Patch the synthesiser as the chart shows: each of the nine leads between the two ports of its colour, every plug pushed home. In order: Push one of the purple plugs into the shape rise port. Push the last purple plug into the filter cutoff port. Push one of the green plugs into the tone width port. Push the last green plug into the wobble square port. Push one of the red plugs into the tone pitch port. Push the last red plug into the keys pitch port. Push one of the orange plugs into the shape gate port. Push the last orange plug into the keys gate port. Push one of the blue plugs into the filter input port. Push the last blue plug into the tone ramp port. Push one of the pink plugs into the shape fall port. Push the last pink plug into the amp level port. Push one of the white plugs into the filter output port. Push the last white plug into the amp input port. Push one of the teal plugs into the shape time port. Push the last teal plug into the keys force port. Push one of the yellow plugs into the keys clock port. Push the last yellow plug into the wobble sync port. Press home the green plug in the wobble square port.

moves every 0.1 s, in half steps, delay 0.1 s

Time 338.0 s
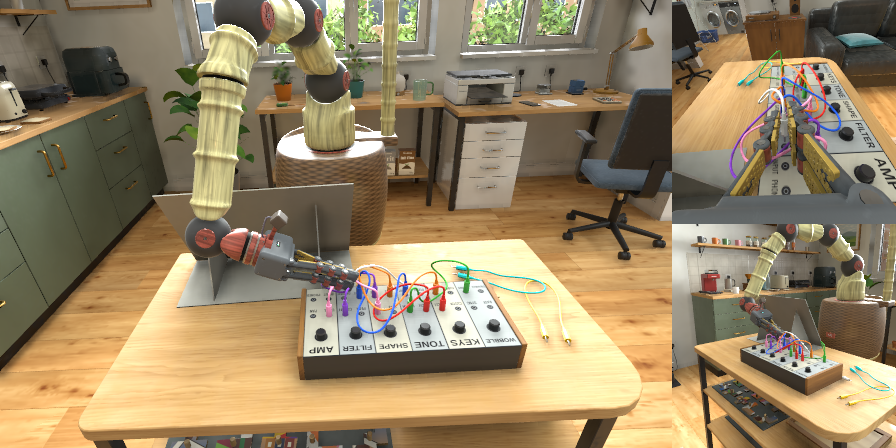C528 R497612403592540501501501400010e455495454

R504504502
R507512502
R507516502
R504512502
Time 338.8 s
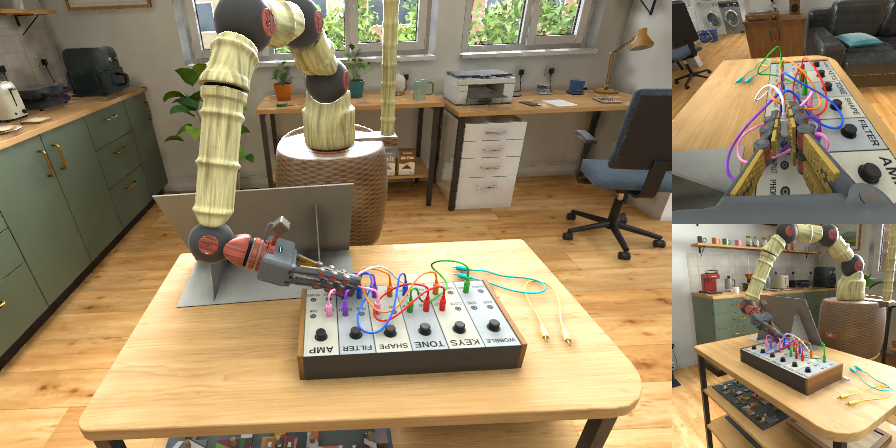C528 R498615403592540501501500400010e455497453

R501506502
hold
hold
hold
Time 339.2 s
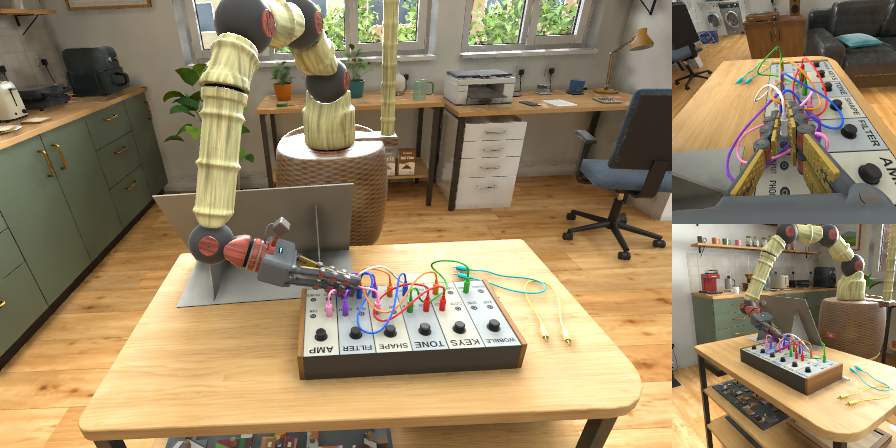C528 R498615403592539501501500400010e455498452

R501502504
hold
hold
R500504506
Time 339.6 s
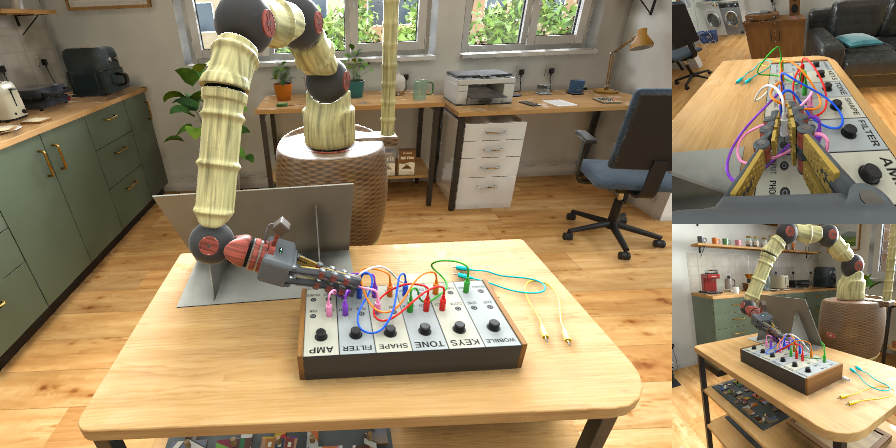C528 R499615403592539501501500400010e455498452

R498506504
R497508505
R497510505
R495512504500500503500
R494512505501500507500
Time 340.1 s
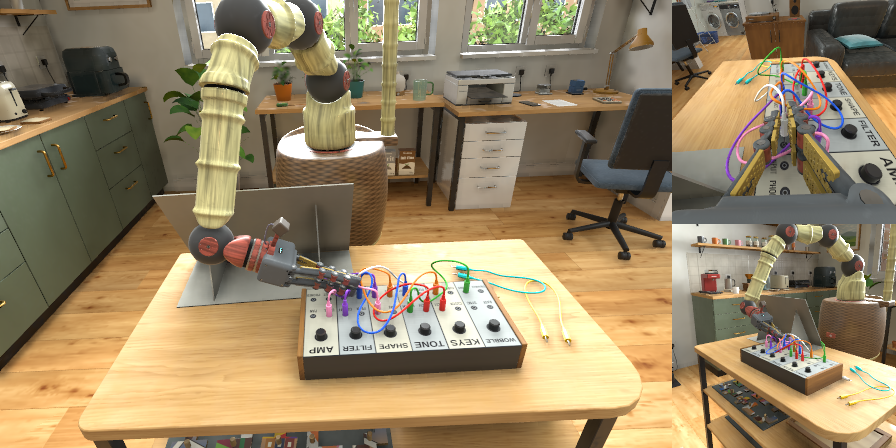C528 R498615403592539501501500400010e455499452

R491510505500502513500
R491508505500500521500
R492506506500500531500
R494504505501500536500
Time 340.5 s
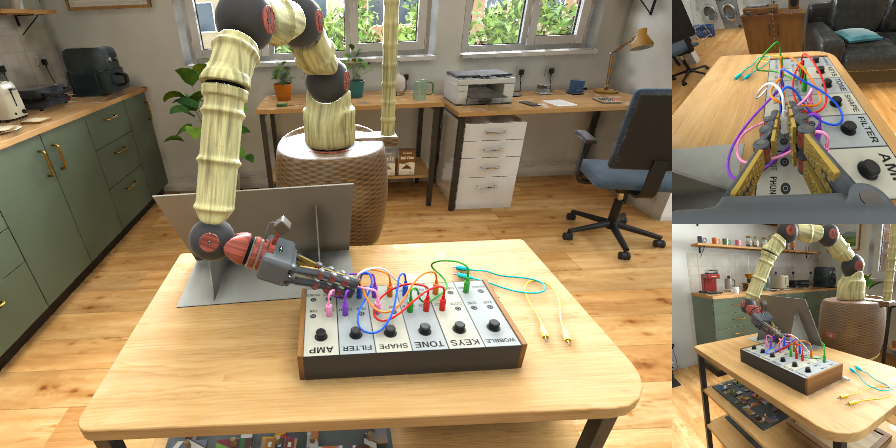C528 R498616403590544500501500400011e456496453

R494504505500500537500
R497498505500500534500
R494496505500500534500
R494498505501498533500
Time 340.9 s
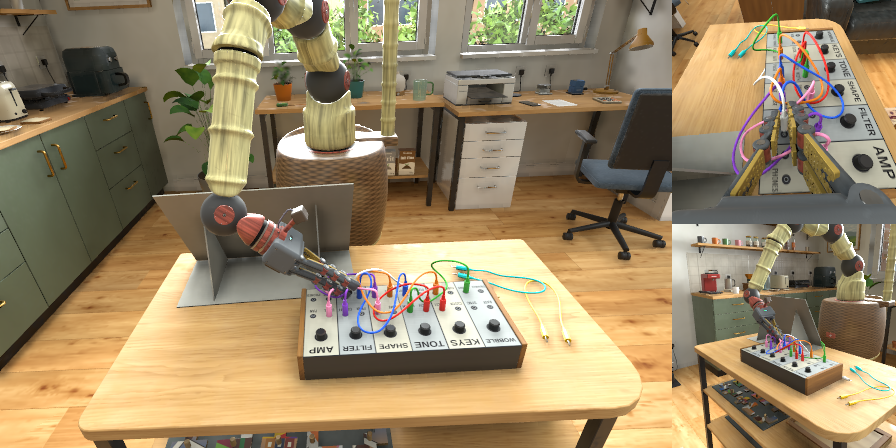C528 R497616403576564500500500400011e462484457

R494500505501498533500
R495500504501500533500
R497500505500500534500
R498498504500500534500
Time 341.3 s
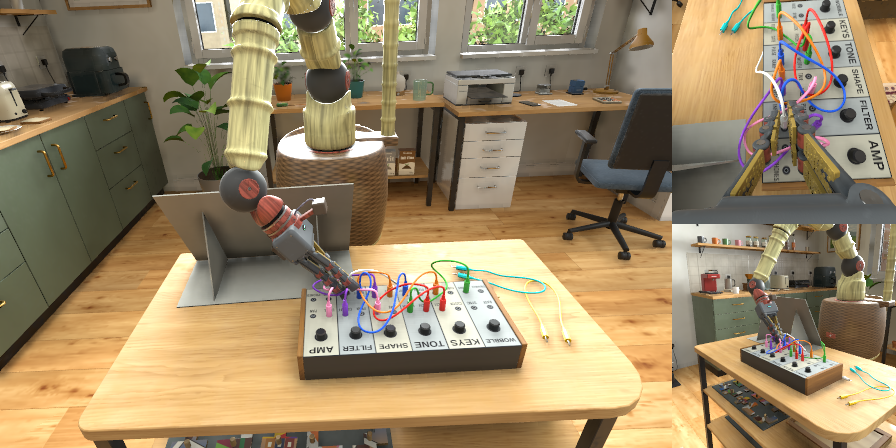C528 R497616403560580500501500400011e470474461

R500498506500500531500
R498498504501500520500
hold
hold
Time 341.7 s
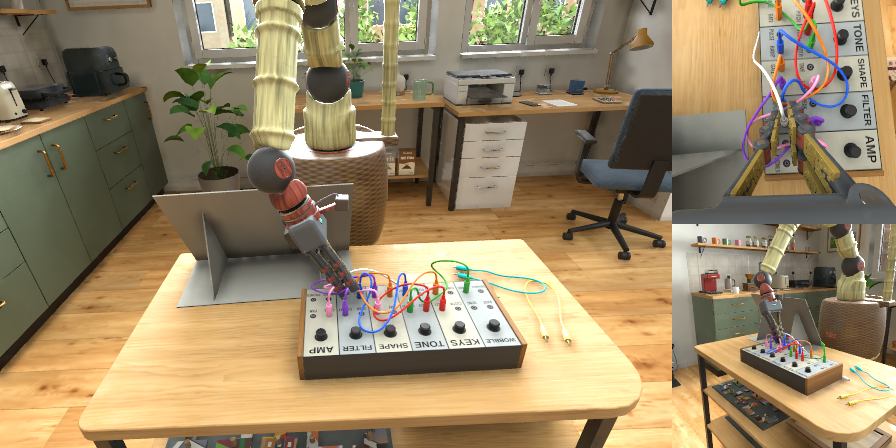C528 R497616403543590500501499400011e478468464

R495500504500500500490
R491504505501500489500
R488510505502500477500
R490514503502500480500
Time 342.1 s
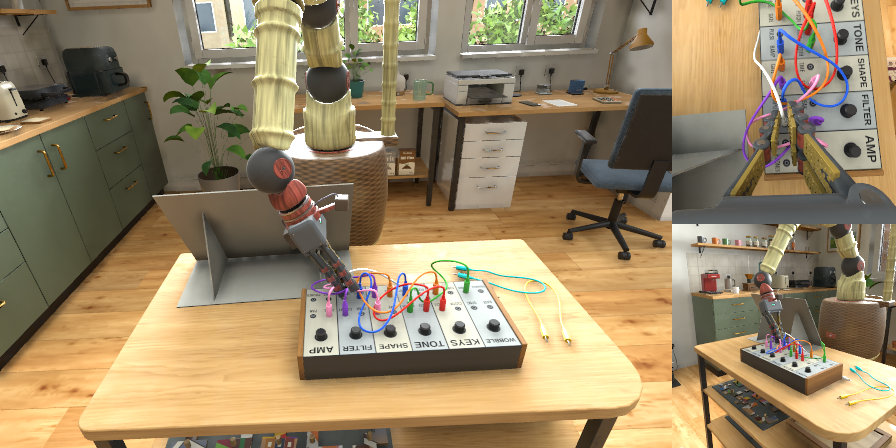C528 R497616403546589500501499400011e476469464

R495514504501500492500
R498510504
R498512504500500500500
R498514504500500497500
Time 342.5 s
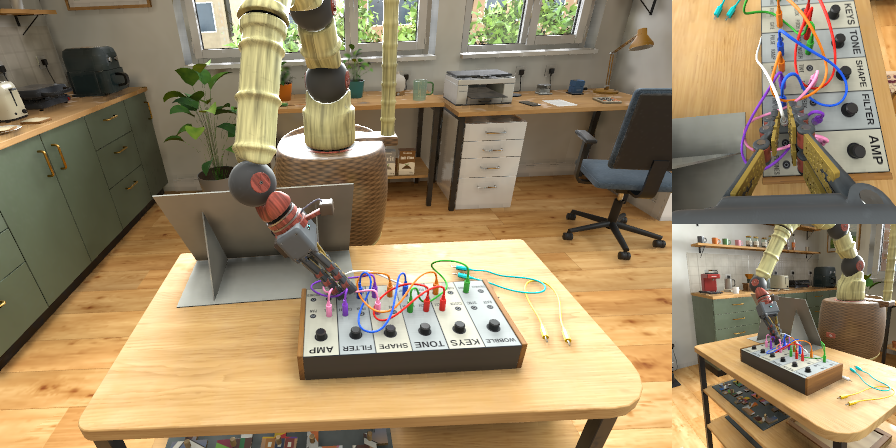C528 R496618403555584500501500400010e472473462

R498516504
R498514504502500499500
R498512504502500499500
hold
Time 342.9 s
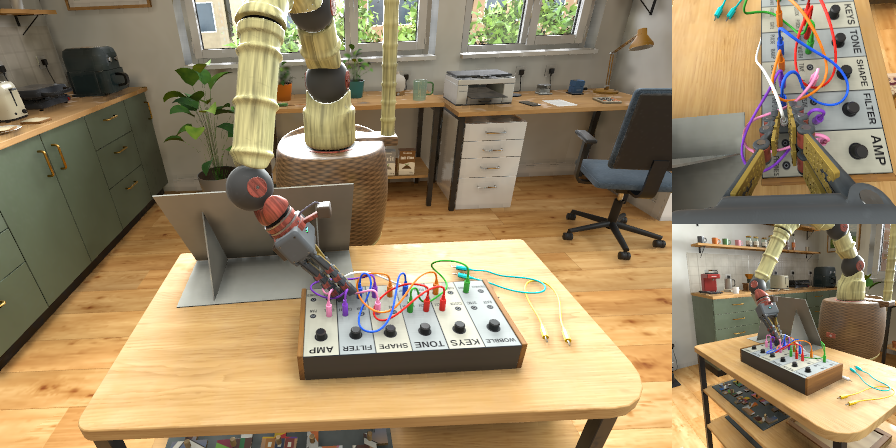C528 R495619403557582500501500400010e471475461

hold
R501504504500500500515
R502496506
R502494506
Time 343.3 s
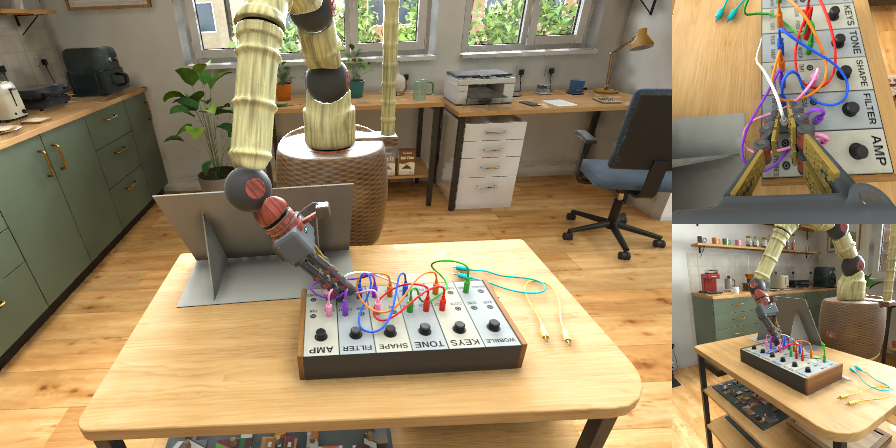C528 R495619403558582500501500400010e470476460

hold
hold
R501494502
R498486501
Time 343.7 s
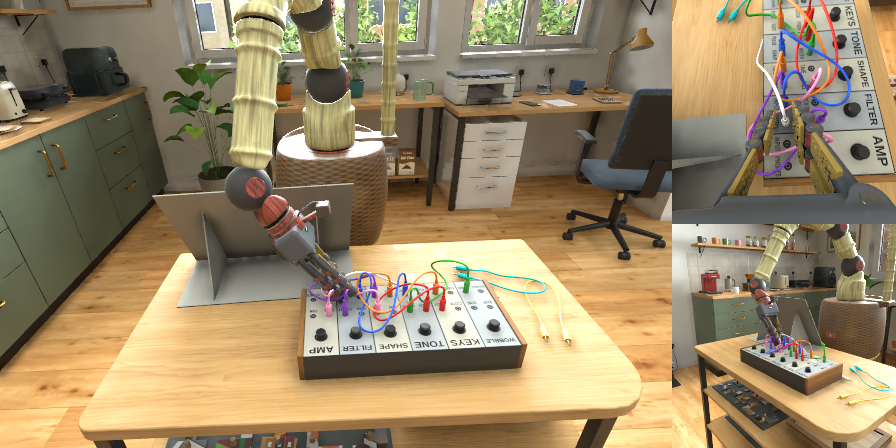C528 R496618404558582501501500400026e470475461

R496474501
R493460501
R493456501
R496468501
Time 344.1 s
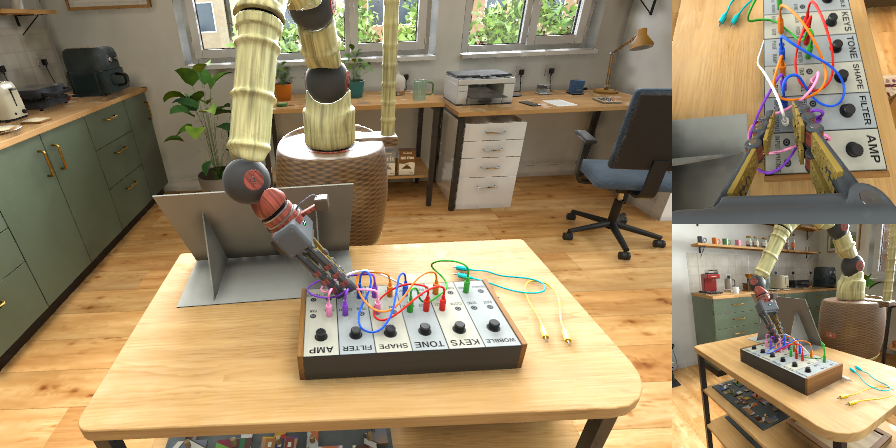C528 R495615404557582500501500400026e471472463

hold
hold
hold
hold
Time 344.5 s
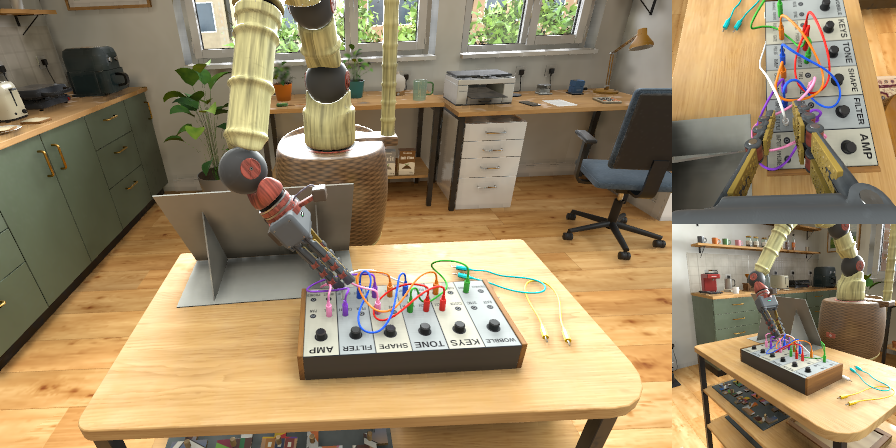C528 R494610404557582501501500400026e471470465

R500494503
R494480502
R488462502
R483434501500496503500
